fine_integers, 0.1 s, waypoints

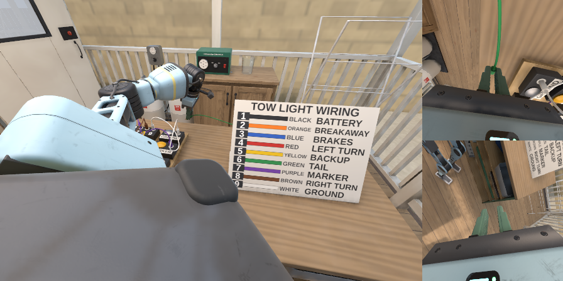R 421 -347 1112, 10 58 -81, 57 63 52, 21. L 363 761 936, -11 19 -98, -65 -75 -8, 11. Base. Head 63 39. Camera 137 77 1358, 35 69 -63, 89 -45 0
42082,-34688,111189,-9228,-27493,-9327,2113,36307,76129,93590,-28029,10312,2512,1078,0,0,0,11009,6819

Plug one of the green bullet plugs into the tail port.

42048,-34701,111178,-9377,-27539,-9233,2113,35867,77477,96467,-28854,10162,-2224,0,-27,19,1,10987,6814
